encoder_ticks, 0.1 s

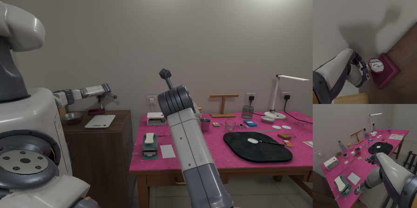R joints 56 41 -34 129 -123 80 -92, 508 -66 305, 10 74 -67, 99 -11 2, 96, tips 15 -12 123, 21 106 124, 4 106 125, -13 107 122, -28 104 102. L joints 49 76 -46 54 25 -75 37, 388 869 137, -50 36 -79, -42 -90 -14, 0, tips 18 -35 106, 19 -56 108, 7 -44 68, -10 -42 60, -21 -41 54. Torso joints 605. Base. Camera 167 -474 533, 50 81 -32, 85 -53 -3
2683,2509,1666,3511,643,2953,1006,96,15,-12,123,21,106,124,4,106,125,-13,107,122,-28,104,102,2610,2918,1520,2660,2329,1192,2473,0,18,-35,106,19,-56,108,7,-44,68,-10,-42,60,-21,-41,54,605,0,0,2048

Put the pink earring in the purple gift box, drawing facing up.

2683,2509,1666,3511,643,2953,1006,96,15,-12,123,21,106,124,4,106,125,-13,107,122,-28,104,102,2599,2903,1517,2641,2323,1209,2486,0,18,-37,105,19,-53,106,7,-44,67,-10,-42,60,-21,-41,54,605,0,0,2048
